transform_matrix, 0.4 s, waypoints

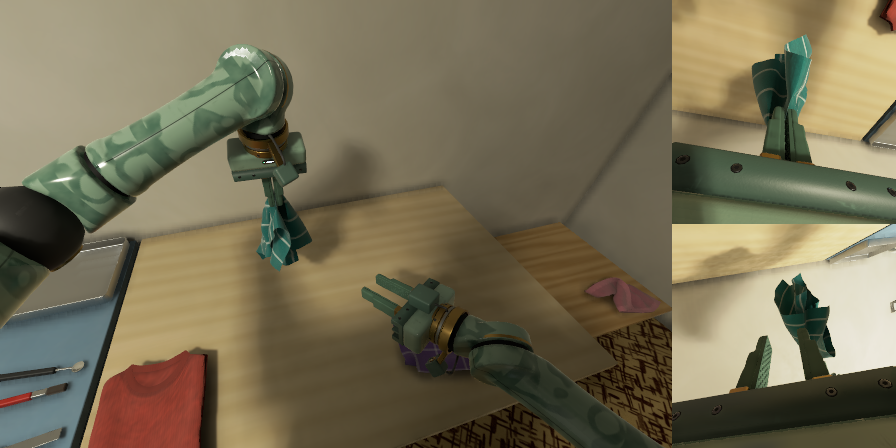R 451 -71 972, 67 71 -22, -72 69 3, 31. L 559 110 1091, 20 6 -98, -25 97 1, 2. Base. Head 0 42. Camera 142 0 1404, 74 0 -67, 0 -100 0
right matrix: -0.171 -0.721 0.671 0.451 -0.139 0.692 0.709 -0.071 -0.976 0.028 -0.218 0.972; gripper: 0.031
left matrix: -0.947 -0.247 0.203 0.559 -0.240 0.969 0.057 0.110 -0.211 0.005 -0.977 1.091; gripper: 0.002
base: 0.000 0.000 0.000
head: 0.001 0.732

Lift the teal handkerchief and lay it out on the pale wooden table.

right matrix: -0.033 -0.763 0.646 0.448 -0.018 0.647 0.763 -0.049 -0.999 0.014 -0.035 0.970
left matrix: -0.937 -0.249 0.244 0.559 -0.239 0.969 0.069 0.111 -0.253 0.006 -0.967 1.132; gripper: 0.005
